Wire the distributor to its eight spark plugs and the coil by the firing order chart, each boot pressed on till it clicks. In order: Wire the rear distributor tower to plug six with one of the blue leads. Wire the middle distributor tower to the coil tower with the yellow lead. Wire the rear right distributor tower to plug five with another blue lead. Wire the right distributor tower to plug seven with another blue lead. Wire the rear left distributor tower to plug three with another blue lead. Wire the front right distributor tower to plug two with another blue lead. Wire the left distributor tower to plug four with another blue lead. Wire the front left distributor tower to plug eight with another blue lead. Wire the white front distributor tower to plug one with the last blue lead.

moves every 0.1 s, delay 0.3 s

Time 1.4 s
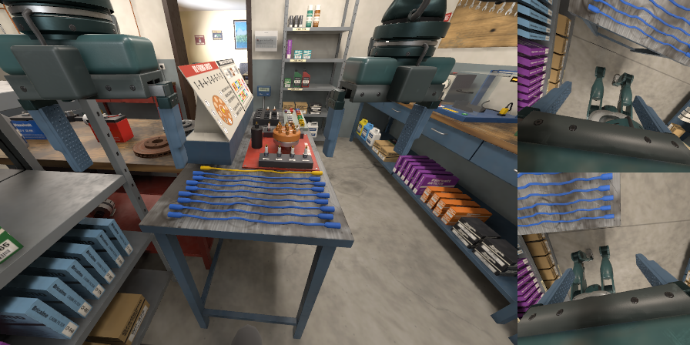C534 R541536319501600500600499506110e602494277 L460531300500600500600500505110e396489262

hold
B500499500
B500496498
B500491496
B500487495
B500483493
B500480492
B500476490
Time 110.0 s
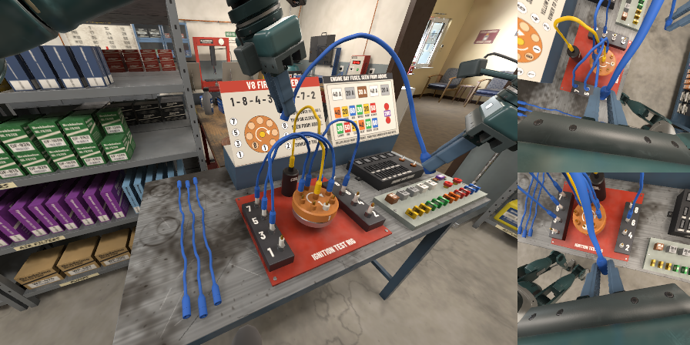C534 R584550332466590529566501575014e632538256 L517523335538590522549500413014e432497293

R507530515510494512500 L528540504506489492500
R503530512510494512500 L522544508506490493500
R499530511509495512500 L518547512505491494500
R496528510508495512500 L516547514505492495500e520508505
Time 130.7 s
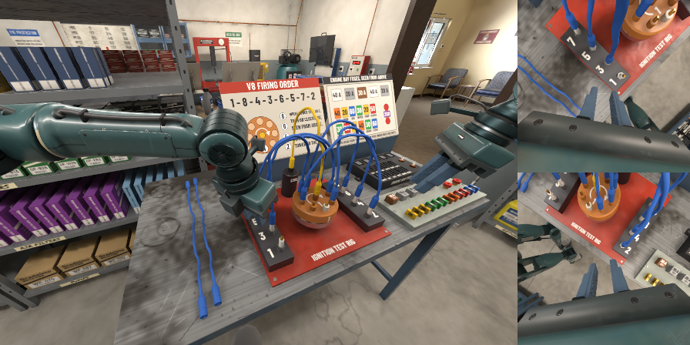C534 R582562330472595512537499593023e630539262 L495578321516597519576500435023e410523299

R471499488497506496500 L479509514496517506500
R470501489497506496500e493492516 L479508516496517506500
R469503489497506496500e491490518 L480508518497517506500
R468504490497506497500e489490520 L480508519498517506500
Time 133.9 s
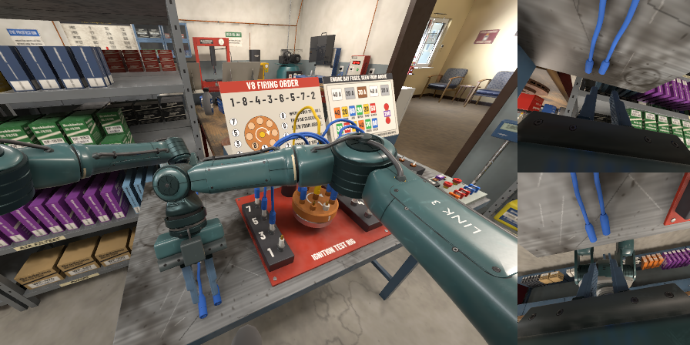C534 R471599289521586454592499540023e534541313 L425599398472573563409500459023e406538300

hold
hold
hold
R501509505499500500500 L502511500500501500500
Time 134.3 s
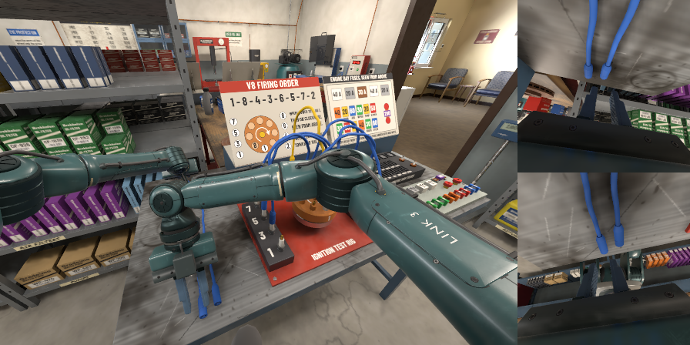C534 R469606288520586453592500539023e532544312 L424604400473571565408500462023e407541301

R501518509499499500500 L503522500
R500520507 L502523500
R499517503 L500517500
R500513500 L500512499
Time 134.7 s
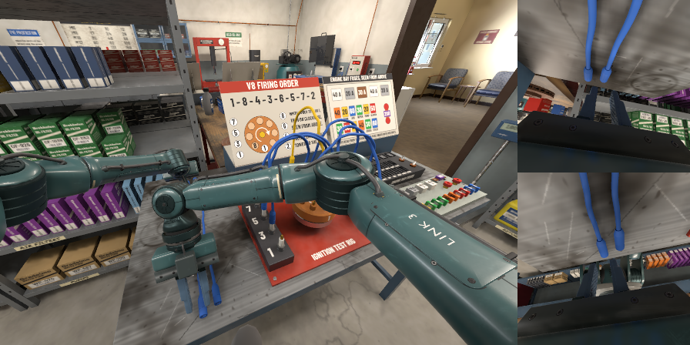C534 R469609290520586452592500539023e532547312 L425608400474571565407500463023e408543301

R500509500 L500508500
L500504501
hold
hold
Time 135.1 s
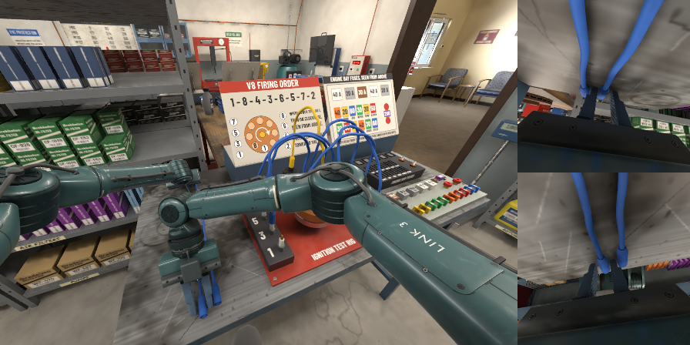C534 R469615291521585452592500540023e531550312 L425614400474571566407500463023e409547302

R500502501500500500477 L500502500500500500477
hold
hold
hold
hold
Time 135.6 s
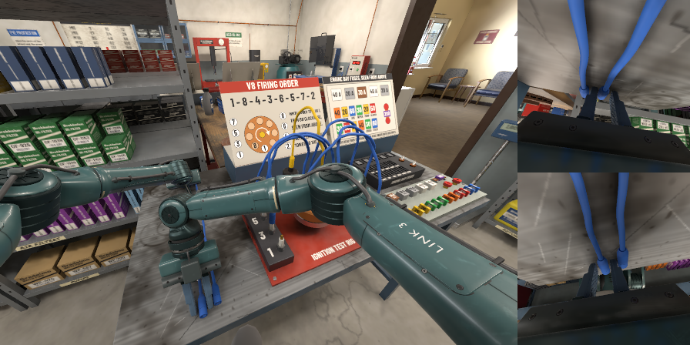C534 R469615291521585452592499540019e531550312 L425614400473570566407500463015e408547302

hold
R498491499 L499492501
R500480500501500501500e505484502 L499481500499500499500
R509471506505499503500 L499472495497495498500
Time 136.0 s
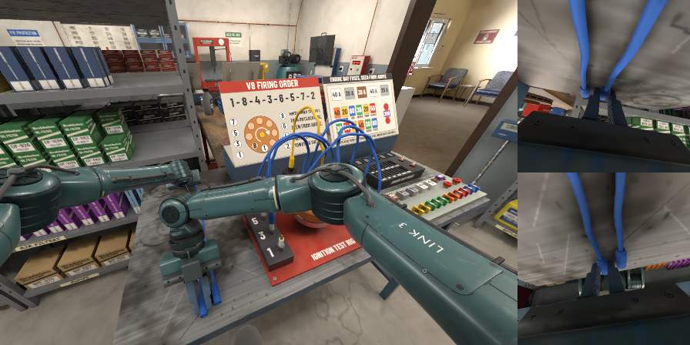C534 R469615291521585453592499540014e531550312 L425614400473570566407500463014e408547302

R519469511510497505500 L500473490495490498500
R525475515513496506500 L500481488493487497500
R527481517514495506500 L500487486492485495500
R528485517514495506500 L501490485491484495500
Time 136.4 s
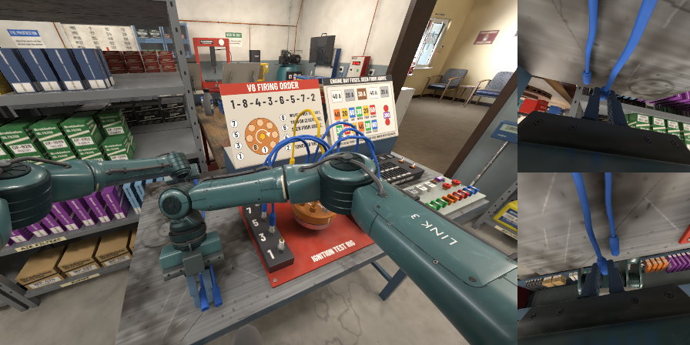C534 R473606294518590460591500542014e538543314 L424606398470574561410500456014e408542301

R528487515514496506500e537477498 L503492485492485494500
R529488514513496507500 L504493485493485494500e508496503
R528488512512495507500 L505494485492484494500e511494503
R527487510511495506500 L508493485493484493500e511493504
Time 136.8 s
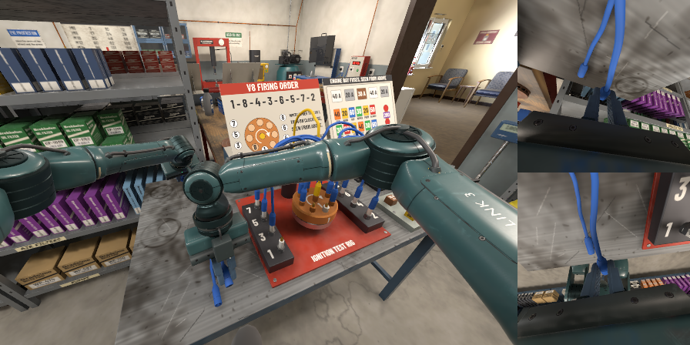C534 R485598301510598482588500548014e555531315 L425600392465583544423501436014e410538302

R527488507510495505500 L510494485493485492500e509496503
R527488505509496505500 L511492486494485492500e507498502
R526488503508496505500 L514492486494485491500
R526487502507496505500 L517493485495485491500
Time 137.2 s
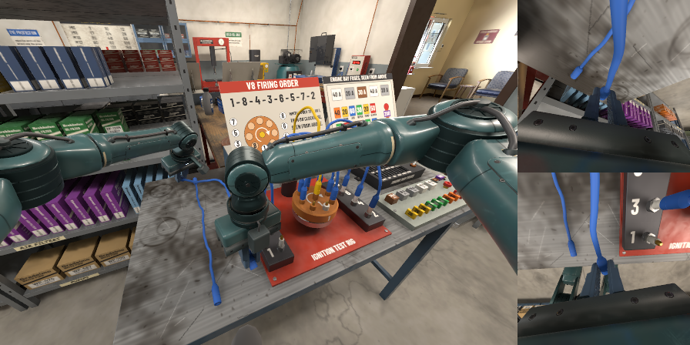C534 R498592306500600499584500555014e572524312 L428596385466591526440500420014e415535304

R527487500506496504500 L519492484495485491500
R528487499505496503500 L521491483496485491500
R528488498504496502500 L523491483496485490500
R529489498503496502500 L525491482497485490500
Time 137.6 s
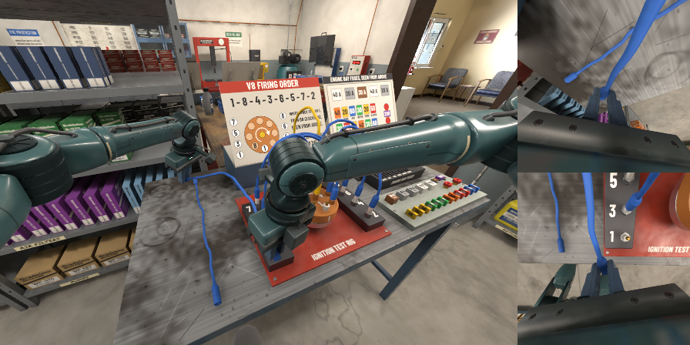C534 R510586307492599510580501560014e589522305 L436593378475596511461500408014e417535304

R531490498502496502500 L528492480498485490500
R534491499502496501500 L530492478498485490500e492495496
R536492501502496501500 L531492476498485489500e491494496
R540493504501496501500 L533494473499485489500
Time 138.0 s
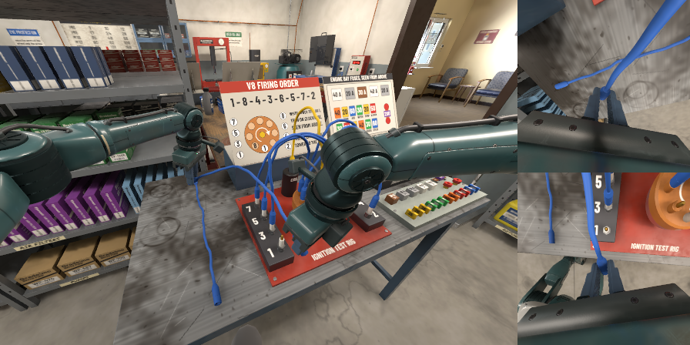C534 R523581306487598514576501565014e606524295 L447589370488599503483501401014e415534304

R543495508501496500500 L535495470500485490500
R546497512502496500500 L535496468500484490500
R549500516502496501500 L534497466500485490500
R549501519502496501500 L532498465501486491500
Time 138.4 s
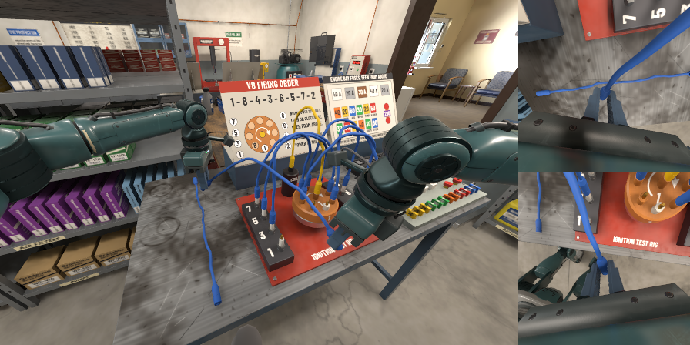C534 R541577309484598515572500569014e622530278 L462586358503600501506501400014e410532301

R547502521502496501500 L531499466501486492500e491497495
R545503524502496502500 L530499468501486492500e494495496
R545505527503496502500 L530499468502486492500
R544505530504495502500 L530499468503486493500
